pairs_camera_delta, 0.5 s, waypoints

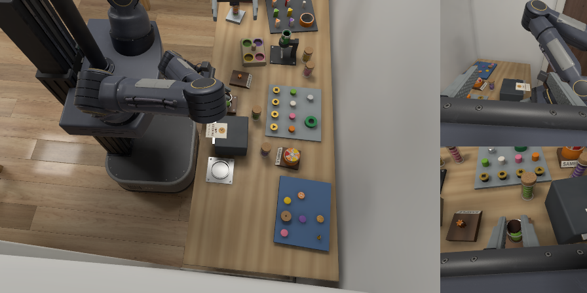R 22 -188 1106, 80 33 50, -15 92 -37, 22. L 45 -398 946, 0 95 -31, -100 1 3, 110. Base. Camera 1033, -2 -38 -92

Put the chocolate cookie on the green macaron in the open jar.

R: position x=+1 y=+2 z=+0 rotation rx=+0.0 ry=-0.1 rz=+0.0 grip=-3 | L: position x=+0 y=+0 z=+0 rotation rx=+0.0 ry=+0.1 rz=+0.0 | base forward=+0 left=+0 turn_left=+0.0
